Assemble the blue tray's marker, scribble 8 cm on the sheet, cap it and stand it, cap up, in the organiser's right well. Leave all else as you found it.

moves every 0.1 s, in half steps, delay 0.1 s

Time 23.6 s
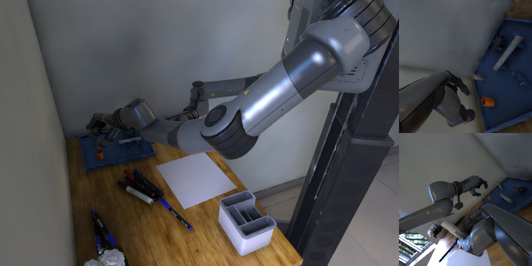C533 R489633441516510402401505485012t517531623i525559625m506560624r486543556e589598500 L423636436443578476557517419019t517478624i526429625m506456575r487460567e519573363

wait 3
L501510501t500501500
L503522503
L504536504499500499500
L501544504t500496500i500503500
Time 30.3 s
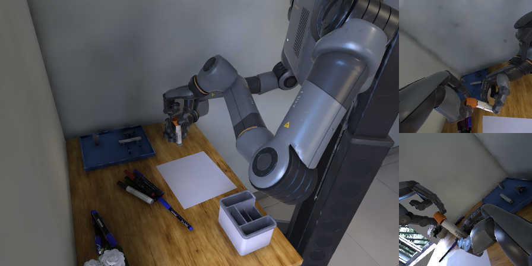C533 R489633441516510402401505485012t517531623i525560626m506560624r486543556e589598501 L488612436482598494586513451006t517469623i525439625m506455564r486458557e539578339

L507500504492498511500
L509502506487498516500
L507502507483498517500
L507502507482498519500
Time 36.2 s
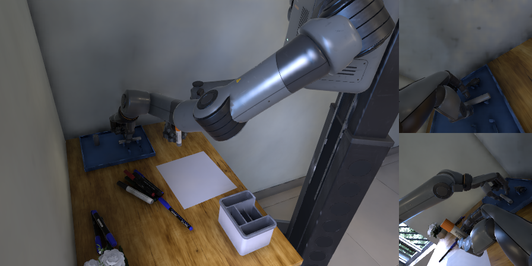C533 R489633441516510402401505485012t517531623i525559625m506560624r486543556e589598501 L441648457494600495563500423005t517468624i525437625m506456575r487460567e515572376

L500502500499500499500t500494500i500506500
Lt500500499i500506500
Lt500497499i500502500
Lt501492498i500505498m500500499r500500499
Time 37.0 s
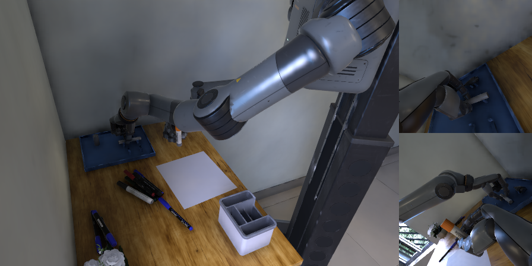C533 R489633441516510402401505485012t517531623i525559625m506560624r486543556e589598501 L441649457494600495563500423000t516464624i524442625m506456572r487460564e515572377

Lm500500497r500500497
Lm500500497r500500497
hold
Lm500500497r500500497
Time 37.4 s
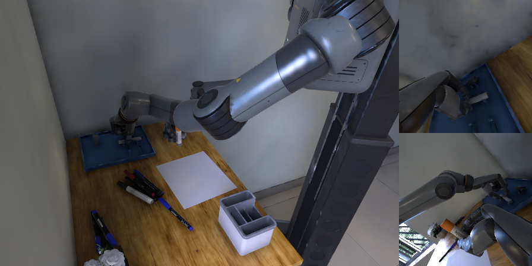C533 R489633441516510402401505485012t517531623i525559625m506560624r486543556e589598501 L441649457494600495563500423000t516464624i524442625m506456568r487460560e515572377

L501496501
L501482501500500503500
L504464499499500504500m500500497r500499499
L517444494496500513500e502496455
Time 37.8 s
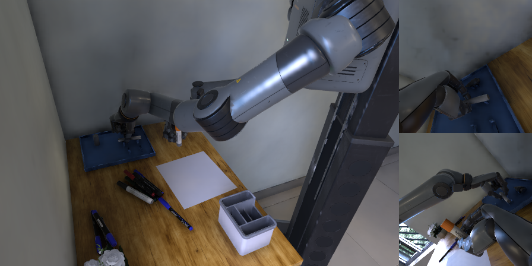C533 R489633441516510402401505485012t517531623i525559625m506560624r486543556e589598501 L442645457493600495563500423000t515464624i524442625m506456566r487459558e515571374

L531428488490500524500t503489497i499509497m500499498r500499499
L551418482484498540500t504488496i499510496r500499499
L565414479481498551500r500499499
L569414481478498557500r500499499
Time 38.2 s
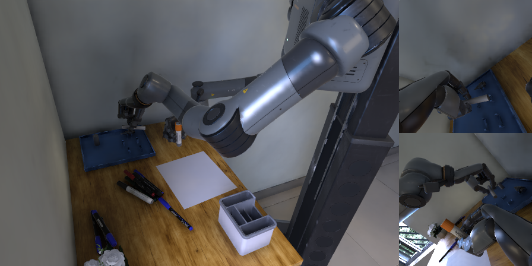C533 R489633441516510402401505485012t517531623i525559625m506560624r486543556e589598500 L451627453466593485562511423000t516463624i524442625m506455564r487458557e520574360

L568420479475498560500t504489497
L565428479477496561500e525512477
L565434482477494561500e517510486
L565438479474494561500
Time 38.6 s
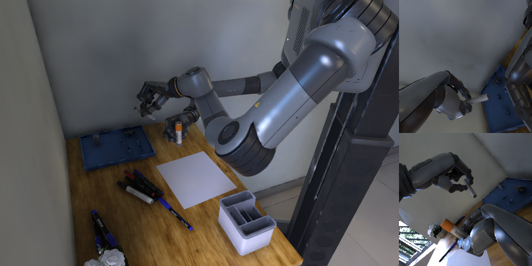C533 R489633441516510402401505485012t517531623i525559625m506560624r486543556e589598500 L464609448429565471556526421000t516464624i524442625m506455564r486457556e526577354

L569442478474494561500
L570460476477494555500
L569482475479494547500
L563500475484494537500e511508500
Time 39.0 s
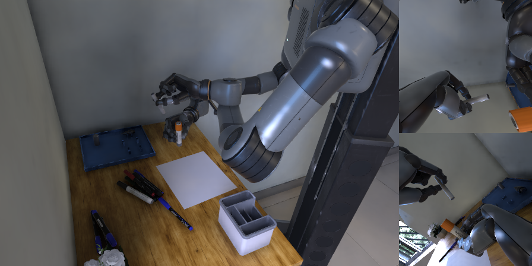C533 R489633441516510402401505485012t517531623i525559625m506560624r486543556e589598501 L478599443412526461546534418000t516464624i524442625m506455564r486457556e530580353

L555510478488494530500
L545514482489496523500
L539512485490496519500
L528508488493498513500t503490497i499509497
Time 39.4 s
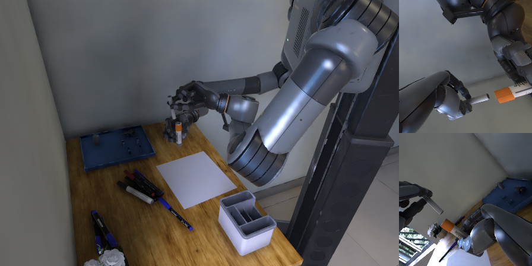C533 R489633441516510402401505485012t517531623i525559625m506560624r486543556e589598500 L489601438410505457542537417000t516464624i524442625m506455564r486457556e532581353

L518506493496498507500t503493498i499506498r500500501
L510504496499498504500t503494499i499505499m500500502r500500502
Lr500501503
Lm500501503
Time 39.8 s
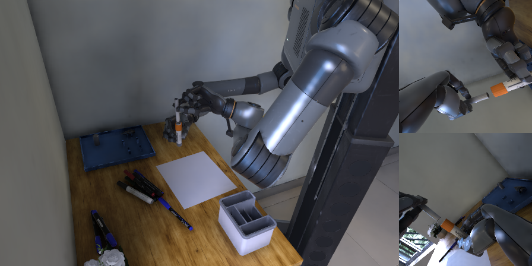C533 R489633441516510402401505485012t517531623i525559625m506560624r486543556e589598500 L491601437410502457541537417000t517464624i525441625m506455565r487458558e533582353

Li499506498
hold
hold
hold
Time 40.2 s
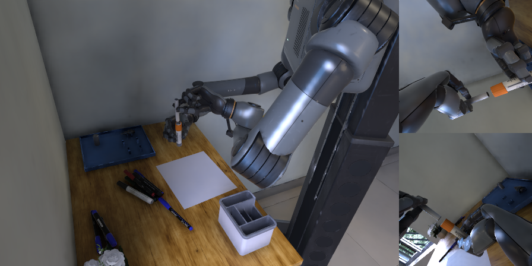C533 R489633441516510402401505485012t517531623i525559625m506560624r486543556e589598500 L491601437410503457541537417000t517464624i525442625m506456567r487458559e533582353

hold
L500502500499500501500
L501506501
L504508504497500503500
L504508504
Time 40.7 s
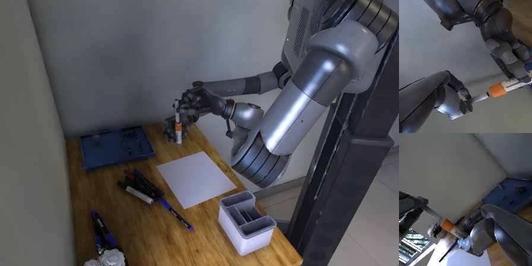C533 R489633441516510402401505485012t517531623i525559625m506560624r486543556e589598501 L491602437410500457541536416000t517464624i525442625m506456567r487458559e533583354

L503508503499500501500
L503508503
L501508501
L500508500
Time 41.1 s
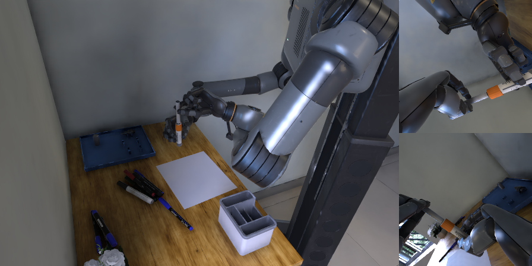C533 R489633441516510402401505485012t517531623i525559625m506560624r486543556e589598501 L492604438410500457540536416000t517464624i525442625m506456567r487458559e534583355

L500510500
L501510501
L501510501
L500510500
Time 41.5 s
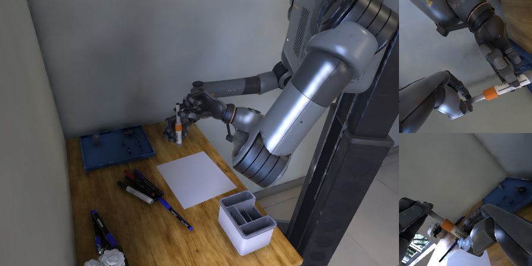C533 R489633441516510402401505485012t517531623i525559625m506560624r486543556e589598501 L492606438410500457540536416000t517464624i525442625m506456567r487458559e534584355

L500510500
L501510501
L501510501
L501510501
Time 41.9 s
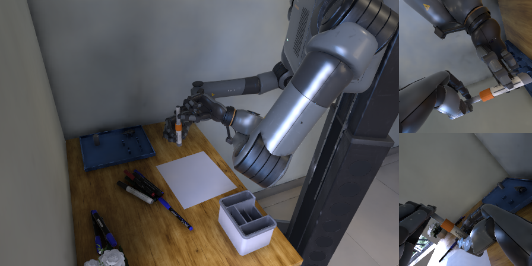C533 R489633441516510402401505485012t517531623i525559625m506560624r486543556e589598501 L492608438410500457540536416000t517464624i525442625m506456567r487458559e535585356

L500510503
L499510501
L500512500
L500512500
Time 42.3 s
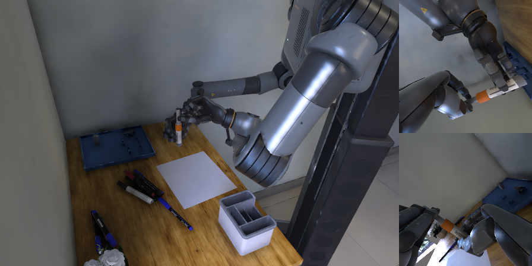C533 R489633441516510402401505485012t517531623i525559625m506560624r486543556e589598501 L492611439410500457540536416000t517464624i525442625m506456567r487458559e536585357

L501510501
L501510501e496500507
L501510501
L499508501t501497499i500503499
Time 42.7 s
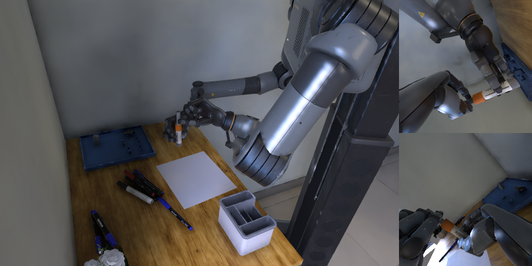C533 R489633441516510402401505485012t517531623i525559625m506560624r486543556e589598501 L492613439410500457540536416000t517464624i525442625m506456567r487458559e535585358

L500506500t499500500i500501500
L500504500t500501500i500499500
Lt500502500i500498500
Lt501502500i500498500
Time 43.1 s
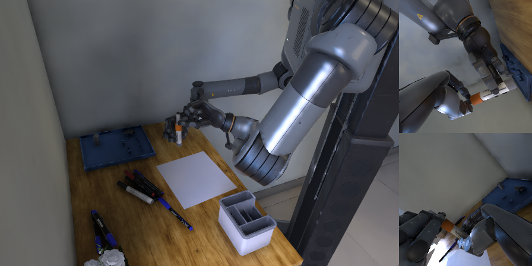C533 R489633441516510402401505485012t517531623i525559625m506560624r486543556e589598501 L492614439410500457540536416002t517466625i525440625m506456567r487458559e536586358

Lt500503500i500497500
Lt500508500i501493500m500500503r500501503
Lt500508499m500500505r500501505
Lm500500506r500501505
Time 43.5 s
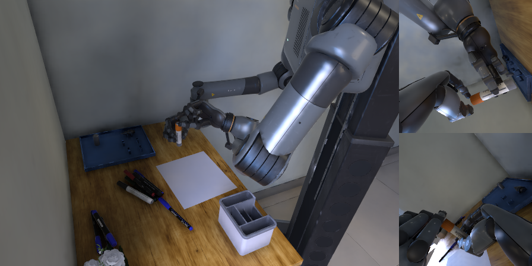C533 R489633441516510402401505485012t517531623i525559625m506560624r486543556e589598501 L492614439410500457540536416011t517473624i525434625m506456569r487459562e536586358

Lt500502499m500500505r500501504
Lr500500503
L501496499r500500502
L501488499
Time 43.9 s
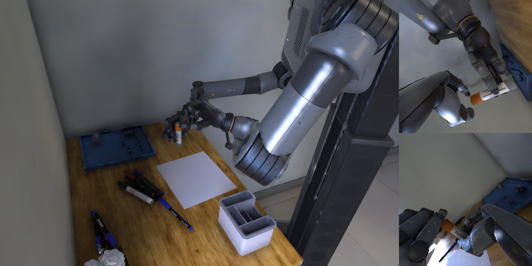C533 R489633441516510402401505485012t517531623i525559625m506560624r486543556e589598501 L492613439410500457540536416013t517474623i525432625m506456574r487460566e536586358

L504472501t500503500i500498499
L510452504
L504446510506500491500t500502500i500498500
L486450520511502477500
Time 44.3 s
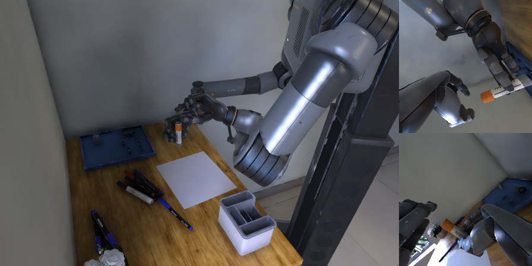C533 R489633441516510402401505485012t517531623i525559625m506560624r486543556e589598500 L493605440410503457541536416017t517477623i526431625m506456574r487460567e535584356

L464462529515504464500
L441478535519506454500e480486500
L427496538522506449500e477486506
L421514541523508445500e480490509
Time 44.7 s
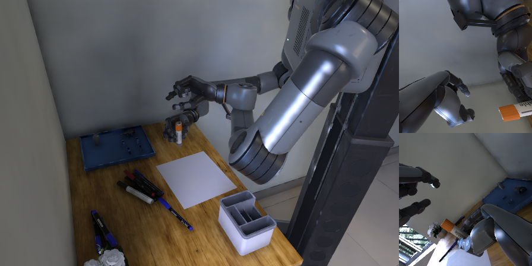C533 R489633441516510402401505485012t517531623i525559625m506560624r486543556e589597500 L480602449417543463551531420017t517477623i526430625m506456574r487460567e531582357

L420530539525508443500e482492513
L421542538525506443500e479492519
L419550538525504443500e475488526
L414556539526504442500e468484533
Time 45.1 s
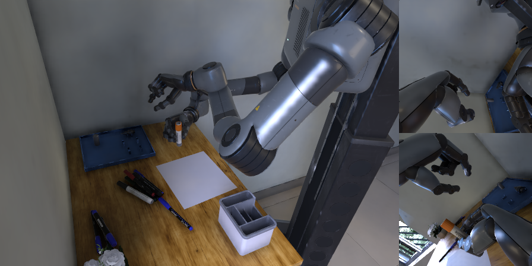C533 R489633441516510402401505485012t517531623i525559625m506560624r486543556e589598501 L463613458443579476560520422017t517477623i526430625m506456574r487460567e526580362

L416558538525504443500
L424560535522504449500
L434562531519504457500
L442562528516502463500
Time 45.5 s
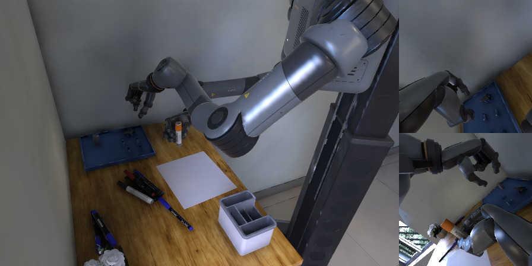C533 R489633441516510402401505485012t517531623i525559625m506560624r486543556e589598501 L450625465472595489563509423017t517477623i526430625m506456574r487460567e519576372

L452558523512502470500
L461548518511502477500
L470538510508500483500
L480526506505500489500
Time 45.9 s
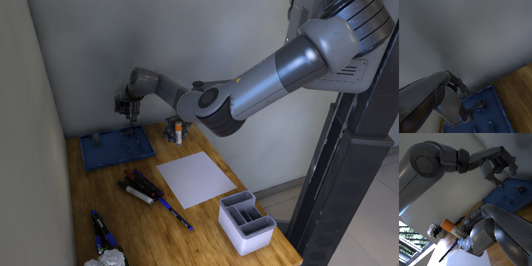C533 R489633441516510402401505485012t517531623i525559625m506560624r486543556e589598500 L441636470492600496563502423017t517477623i526430625m506456574r487460567e515571383

L489516503503500494500
hold
L500502500
hold
hold
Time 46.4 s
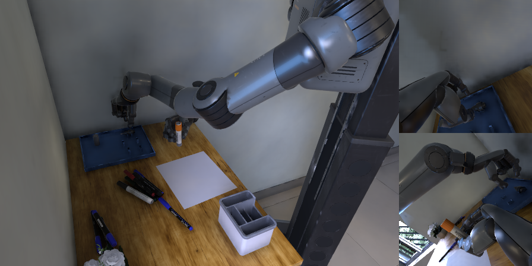C533 R489633441516510402401505485012t517531623i525559625m506560624r486543556e589598501 L440638471493600497563502423017t517477623i526430625m506456574r487460567e514570385

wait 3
L500510500499500499500
L500522500
L499534501499500499500
L497542500497500500500t500497500i500504500
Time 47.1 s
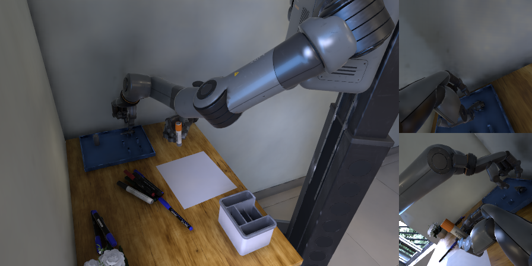C533 R489633441516510402401505485012t517531623i525559625m506560624r486543556e589598501 L440641471494600496563501423017t517477623i526430625m506456574r487460567e515571388

L499536501t500495500i499506500
L500524500i499506500
L501512499t500496500i499506499
L501506501t500497500i499506499
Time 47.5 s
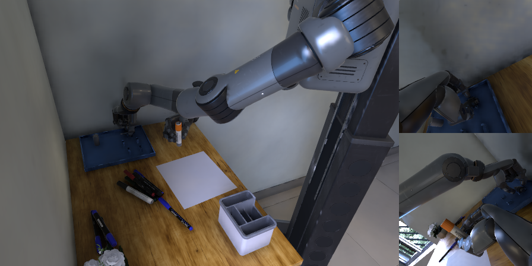C533 R489633441516510402401505485012t517531623i525559625m506560624r486543556e589598501 L440648471494600495563500423009t517472623i525437625m506456574r487460567e516571392

Lt500497500i500506500
Lt500499500i500502500
Lt501495499i500505498m500500498r500500498
L501502499t501492498i499508497m500500497r500500497
